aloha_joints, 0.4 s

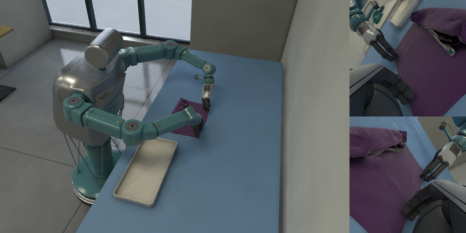R joints 100 12 -87 62 105 -53 -52, 645 33 15, 21 4 -98, -2 100 3, 38, tips 14 18 124, 21 72 125, 4 72 125. L joints 107 46 -98 69 128 -59 -80, 646 249 16, 21 -2 -98, -5 100 -3, 37, tips 14 -19 124, 21 -71 125, 4 -71 125. Torso joints 149. Base. Camera 859 -1042 1060, -23 72 -66, 95 31 0
[1.861, 0.809, -1.717, 1.211, 2.237, -1.023, -1.404, 0.39, 0.014, -0.019, 0.124, 0.021, -0.071, 0.125, 0.004, -0.071, 0.125, 1.752, 0.202, -1.516, 1.075, 1.826, -0.928, -0.910, 0.40, 0.014, 0.018, 0.124, 0.021, 0.072, 0.125, 0.004, 0.072, 0.125, 0.149, 0.000, 0.000, 0.000]

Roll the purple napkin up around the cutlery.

[1.852, 0.800, -1.714, 1.212, 2.238, -1.015, -1.401, 0.24, 0.015, -0.025, 0.124, 0.021, -0.063, 0.125, 0.004, -0.063, 0.125, 1.743, 0.182, -1.514, 1.056, 1.825, -0.924, -0.914, 0.33, 0.015, 0.019, 0.124, 0.022, 0.065, 0.125, 0.004, 0.065, 0.125, 0.148, 0.000, 0.000, 0.000]
